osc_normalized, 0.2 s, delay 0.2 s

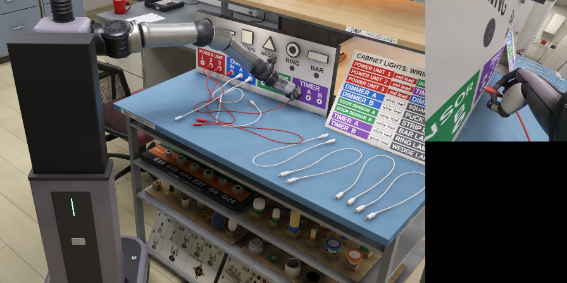R 257 -796 903, 29 -46 -84, -69 -71 15, 1, tips 12 29 91, 15 47 93, 6 38 53, -8 36 47. Base. Camera -1522 -434 1796, 85 -2 -52, -2 -100 1

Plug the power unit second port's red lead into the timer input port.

[0.022, -0.012, 0.001, -0.020, -0.022, 0.013, 1.00, 0.000, 0.000, 0.000, 0.000, 0.000, 0.000, 0.000, 0.000, 0.000, 0.000, 0.000, 0.000, 0.000, 0.000, 0.000]
